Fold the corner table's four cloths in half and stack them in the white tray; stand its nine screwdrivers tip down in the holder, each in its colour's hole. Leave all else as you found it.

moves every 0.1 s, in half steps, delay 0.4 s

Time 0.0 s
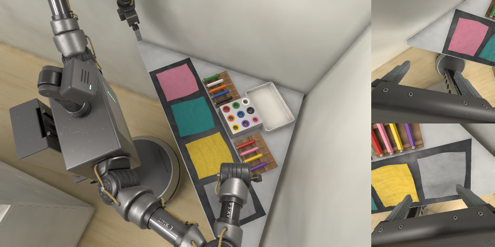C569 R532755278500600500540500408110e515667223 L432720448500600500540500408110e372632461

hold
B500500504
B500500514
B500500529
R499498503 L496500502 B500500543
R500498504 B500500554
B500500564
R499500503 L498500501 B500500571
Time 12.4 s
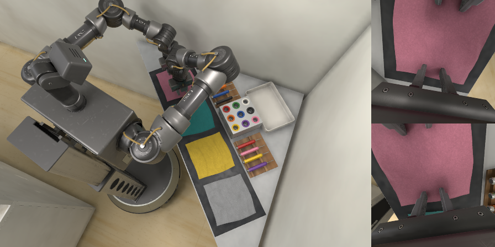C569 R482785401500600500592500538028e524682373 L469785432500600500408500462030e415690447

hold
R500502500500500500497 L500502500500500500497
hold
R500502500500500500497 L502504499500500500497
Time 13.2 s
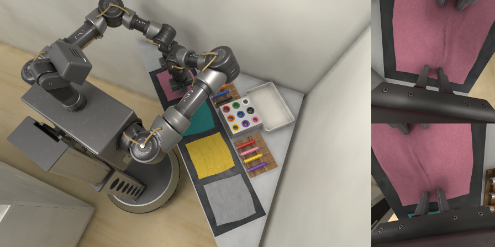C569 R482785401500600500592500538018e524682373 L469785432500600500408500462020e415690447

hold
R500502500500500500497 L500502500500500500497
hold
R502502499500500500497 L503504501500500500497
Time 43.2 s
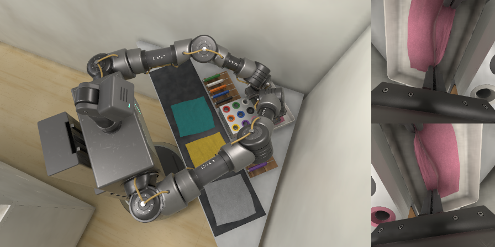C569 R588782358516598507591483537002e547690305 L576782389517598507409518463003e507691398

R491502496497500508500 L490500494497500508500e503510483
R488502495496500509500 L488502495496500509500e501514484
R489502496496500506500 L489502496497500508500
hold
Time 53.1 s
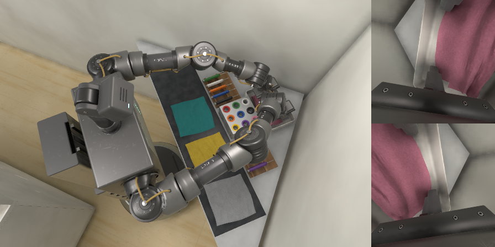C569 R607784367544588517582453533000e546698306 L593783396542589517417545467000e507702397

R497488499 L496486497
hold
hold
hold
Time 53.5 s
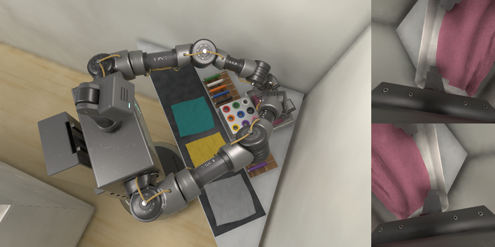C569 R606781366542589517582454533000e547696306 L592781396541590517417544467000e507700398

L500500500
hold
Le499516503
Le498526505
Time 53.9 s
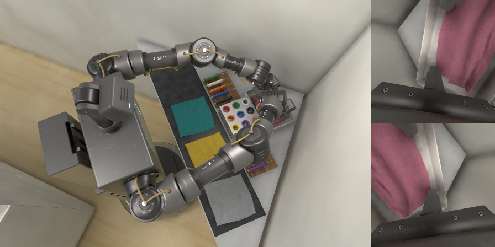C569 R606780366542589517582454533000e547695305 L592780396541590517417544467000e507699398

Le496532509
Le496526506
Le497526504
Le497524504
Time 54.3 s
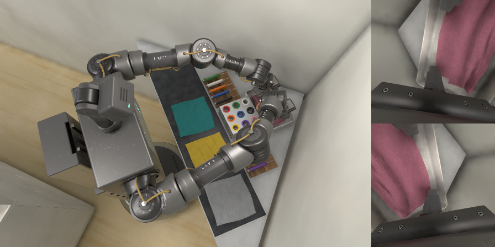C569 R606780366542589517582454533000e547695305 L592779395541590517417544467000e507700398

Le495528507
Le495528507
Le493530508
Le493530508
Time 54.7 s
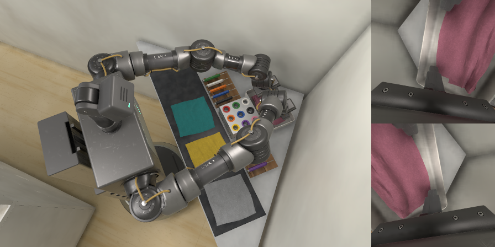C569 R606780366542589517582454533000e547695305 L592780396541590517417544467000e506705400

Le492532506
Le491536504
Le489538505
Le490536503
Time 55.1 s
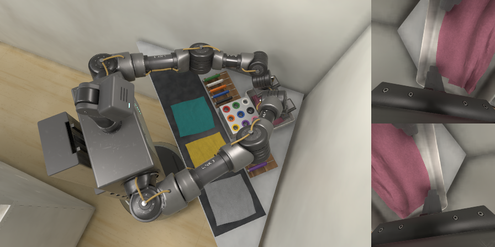C569 R606780366542589517582454533000e547695305 L592780396541590517417544467000e505711401

Le487542502
Le487544497
Le487544493
Le487544491
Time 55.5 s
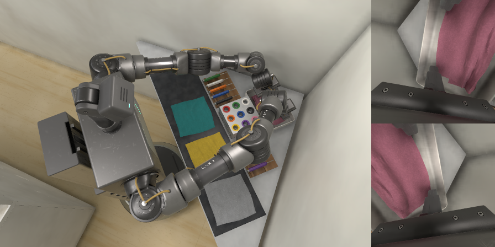C569 R606780366542589517582454533000e547695305 L592780396541590517417544467000e503718402

R499498498500500500524 L500500500500500500524e485544488
R496496497499500503500 L497498499498500501500e490530489
R491494496496500506500 L493494495497500504500e498510492
R484490495496500511500 L486488494497500508500
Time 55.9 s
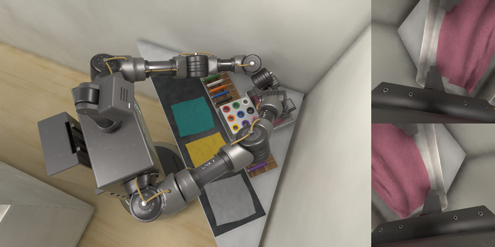C569 R606780366542589517582454533000e547695305 L592780396541590517417544467000e501727402

R479486493496500513500 L480484492496500511500
R476484488494500514500 L478482491496500513500
R474486488492500515500 L477486489494500514500
R474488488493500517500 L478488491494500514500
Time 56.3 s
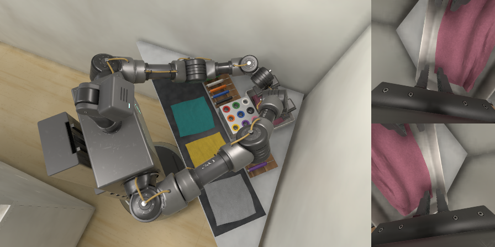C569 R605779366540590516584457534023e547694306 L591779395539591515416541466024e499733400

R471494488493500517500 L475494490495500516500
R470498486495500516500 L474498488495500516500
R470502486495500516500 L471502488495500516500
R470504486494500514500 L472504489494500514500
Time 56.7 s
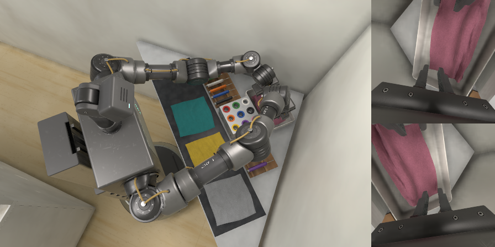C569 R600776363530595512588468536024e546691306 L587776393530595512412532465024e501730397

R469506487492500515500 L472506489492500515500
R474506488494500514500 L476506492494500514500
R479504490496500511500 L480502492496500511500
R487502493498500505500 L488500495499500507500
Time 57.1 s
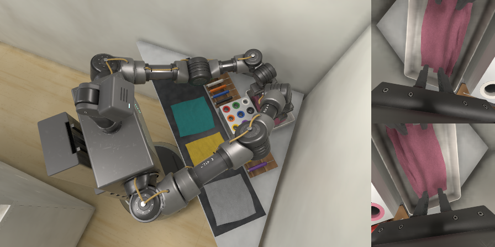C569 R594775361519598508591480537024e545690307 L581776391519598508409521464024e503726395

R496500496499500503500 L496500496
hold
hold
R499500503
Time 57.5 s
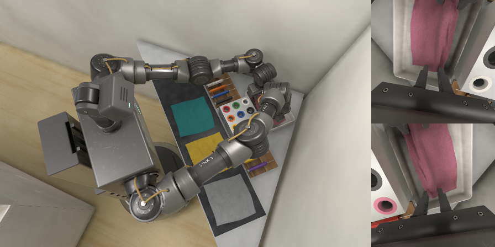C569 R589777358510599504592489537024e545691309 L576777390510599504408511463024e504724394

hold
R497500499 L498500501
R494500496 L495500498 B503500500
R488500495 L488500495 B506500500
